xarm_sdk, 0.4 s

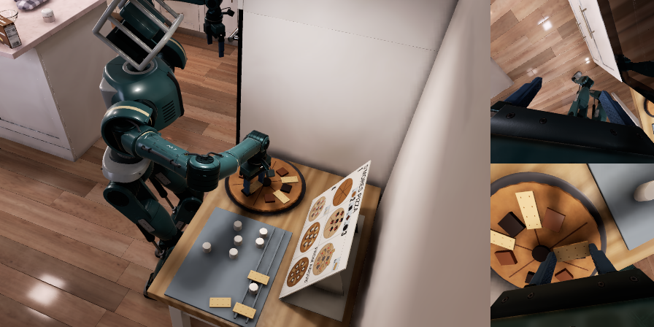R 436 -152 65, -2 0 -100, -64 -77 1, 63. L 221 443 265, 1 0 -100, 52 -85 0, 110. Base. Camera 459 -1181 1176, -4 71 -70, 100 8 3
right.set_servo_cartesian([436.2, -152.4, 64.8, 179.3, 0.8, -39.9])
right.set_gripper_position(484)
left.set_servo_cartesian([220.8, 443.4, 264.7, 180.0, -0.5, 31.6])
left.set_gripper_position(850)
base.move(0.0, 0.0, 0.0)

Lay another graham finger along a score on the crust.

right.set_servo_cartesian([484.9, -48.9, 63.0, 179.7, 0.6, -24.5])
right.set_gripper_position(475)
left.set_servo_cartesian([220.5, 443.7, 264.4, 179.9, -0.4, 31.6])
base.move(-0.1, -0.2, 0.0)
